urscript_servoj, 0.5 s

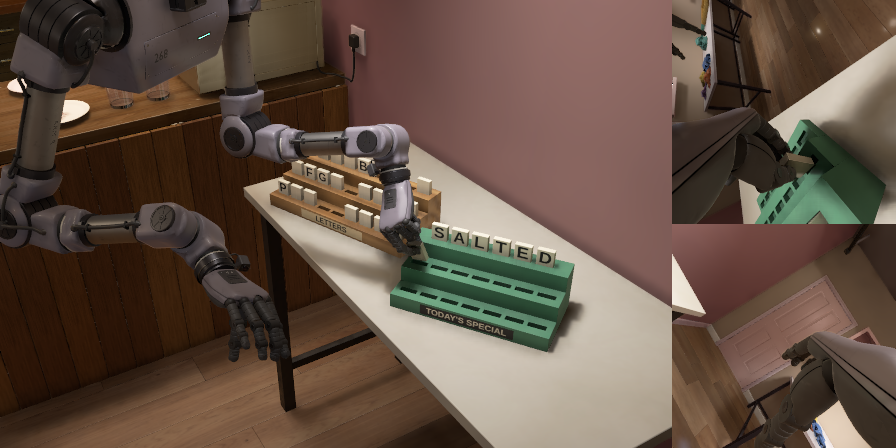R joints -22 16 126 145 50 -150, 422 -327 213, 38 -48 -79, 86 -13 49, 96, tips 15 -12 123, 26 105 124, 5 106 125, -16 106 122, -40 102 103. L joints -1 -8 103 16 -79 -108, 461 190 119, 51 24 -82, 3 95 30, 7, tips 15 -35 125, 21 -57 126, 5 -58 125, -12 -43 56, -28 -40 51. Torso joints 645. Base. Camera 975 -1012 965, -43 74 -52, 87 48 -4
servoj([-0.3848, 0.2745, 2.1975, 2.5227, 0.8695, -2.6146]) # right
rq_move(0) # right
set_thumb([0.015, -0.012, 0.123]) # right
set_index([0.026, 0.105, 0.124]) # right
set_middle([0.005, 0.106, 0.125]) # right
set_ring([-0.016, 0.106, 0.122]) # right
set_little([-0.040, 0.102, 0.103]) # right
servoj([-0.0147, -0.1315, 1.8024, 0.2813, -1.3788, -1.8833]) # left
rq_move(235) # left
set_thumb([0.015, -0.035, 0.125]) # left
set_index([0.021, -0.057, 0.126]) # left
set_middle([0.005, -0.058, 0.125]) # left
set_ring([-0.012, -0.043, 0.056]) # left
set_little([-0.028, -0.040, 0.051]) # left
set_torso([0.645])
set_base([0.000, 0.000, 0.0000])

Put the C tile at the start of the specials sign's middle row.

servoj([-0.3841, 0.2757, 2.1974, 2.5234, 0.8702, -2.6143]) # right
servoj([-0.0369, -0.1209, 1.7924, 0.3190, -1.3174, -1.8742]) # left
rq_move(255) # left
set_thumb([0.017, -0.047, 0.122]) # left
set_index([0.020, -0.049, 0.123]) # left
set_middle([0.005, -0.054, 0.123]) # left
set_little([-0.028, -0.041, 0.051]) # left
set_base([0.000, 0.000, 0.0001])
